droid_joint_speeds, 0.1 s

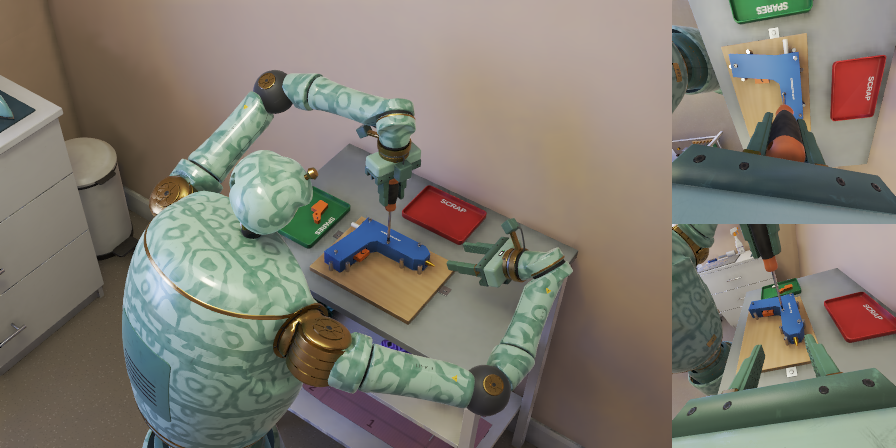R joints 84 46 -53 80 -79 105 -104, 568 -166 123, -25 88 -40, 96 27 -1, 56. L joints 137 12 -94 84 -101 116 -61, 519 9 199, 0 -1 -100, 100 -9 0, 31. Torso joints 148. Base. Camera -444 -1042 1514, 44 56 -70, 79 -61 0

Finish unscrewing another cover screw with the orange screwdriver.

[0.00, 0.00, 0.00, 0.00, 0.00, 0.00, 0.00, 0.48, -0.02, -0.02, 0.01, -0.05, -0.04, 0.06, 0.79, 1.00, 0.000, 0.000, 0.000, 0.00]
